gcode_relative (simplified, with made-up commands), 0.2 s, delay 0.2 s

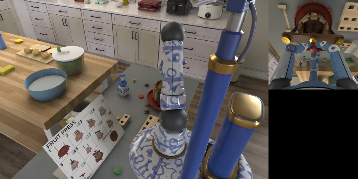R 254 -459 1030, 11 0 -99, 44 90 5, 16, tips 0 -15 146, 12 8 146, -16 11 147. Base. Camera -65 553 1703, 38 -70 -61, -88 -48 -1

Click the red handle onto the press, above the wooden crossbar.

G91 G1 X0.1 Y0.0 Z-2.6 A0.0 B0.0 C0.0 S33.3
M100 (thumb) 0.0 14.2 -13.6
M100 (index) -16.3 -10.4 -21.6
M100 (middle) 15.0 -7.9 -23.5
